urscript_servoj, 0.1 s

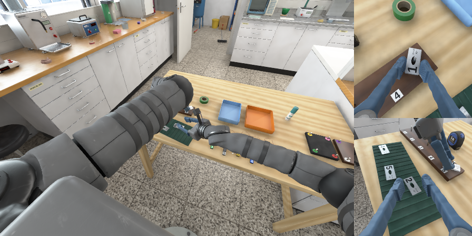R joints 66 12 -94 89 34 -32 -140, 566 215 76, 44 76 -49, 90 -38 22, 38. L joints 88 -14 121 65 -38 -80 93, 735 269 35, 46 -42 -78, -68 -74 0, 28. Camera 93 34 628, 64 29 -71, 42 -91 0
servoj([1.1463, 0.2161, -1.6442, 1.5571, 0.5946, -0.5504, -2.4395]) # right
rq_move(177) # right
servoj([1.5363, -0.2452, 2.1193, 1.1291, -0.6588, -1.3963, 1.6235]) # left
rq_move(197) # left

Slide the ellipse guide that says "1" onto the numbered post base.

rq_move(176) # left
